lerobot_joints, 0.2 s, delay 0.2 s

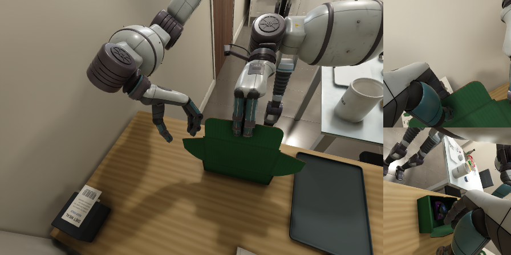R joints 60 28 -32 71 84 -103 -118, 763 -197 1051, 37 25 -90, -72 68 -11, 50, tips 21 23 153, 30 93 154, 6 94 154. L joints 78 29 -87 110 3 -85 88, 742 -22 1109, 54 4 -84, -84 -7 -54, 0, tips 21 -46 152, 30 -64 155, 5 -65 154. Torso joints 569. Base. Camera 1033 13 1500, -52 -32 -79, -37 92 -13
{"right_j1.pos": 60.0, "right_j2.pos": 28.0, "right_j3.pos": -31.6, "right_j4.pos": 70.8, "right_j5.pos": 84.0, "right_j6.pos": -102.6, "right_j7.pos": -117.7, "right_grip.pos": 42, "right_thumb_x.pos": 21.5, "right_thumb_y.pos": 22.8, "right_thumb_z.pos": 152.9, "right_index_x.pos": 29.8, "right_index_y.pos": 93.4, "right_index_z.pos": 154.5, "right_middle_x.pos": 5.9, "right_middle_y.pos": 93.7, "right_middle_z.pos": 154.4, "left_j1.pos": 77.9, "left_j2.pos": 29.0, "left_j3.pos": -86.6, "left_j4.pos": 109.7, "left_j5.pos": 2.8, "left_j6.pos": -84.9, "left_j7.pos": 88.3, "left_grip.pos": 0, "left_thumb_x.pos": 21.4, "left_thumb_y.pos": -46.3, "left_thumb_z.pos": 152.5, "left_index_x.pos": 29.6, "left_index_y.pos": -64.0, "left_index_z.pos": 154.6, "left_middle_x.pos": 5.3, "left_middle_y.pos": -64.5, "left_middle_z.pos": 154.4, "t1.pos": 568.7, "forward.pos": 0.0, "left.pos": 0.0, "turn_left.pos": 0.0}

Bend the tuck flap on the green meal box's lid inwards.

{"right_j1.pos": 60.3, "right_j2.pos": 27.9, "right_j3.pos": -31.6, "right_j4.pos": 70.5, "right_j5.pos": 84.0, "right_j6.pos": -102.6, "right_j7.pos": -117.8, "right_grip.pos": 42, "right_thumb_x.pos": 20.9, "right_thumb_y.pos": 22.5, "right_thumb_z.pos": 152.7, "right_index_x.pos": 29.8, "right_index_y.pos": 93.4, "right_index_z.pos": 154.5, "right_middle_x.pos": 6.0, "right_middle_y.pos": 93.6, "right_middle_z.pos": 155.1, "left_j1.pos": 72.2, "left_j2.pos": 28.1, "left_j3.pos": -97.2, "left_j4.pos": 109.1, "left_j5.pos": -33.3, "left_j6.pos": -90.1, "left_j7.pos": 100.1, "left_grip.pos": 0, "left_thumb_x.pos": 23.7, "left_thumb_y.pos": -68.9, "left_thumb_z.pos": 144.0, "left_index_x.pos": 28.8, "left_index_y.pos": -46.7, "left_index_z.pos": 147.2, "left_middle_x.pos": 6.0, "left_middle_y.pos": -56.5, "left_middle_z.pos": 150.2, "t1.pos": 568.1, "forward.pos": 0.1, "left.pos": 0.0, "turn_left.pos": 0.0}
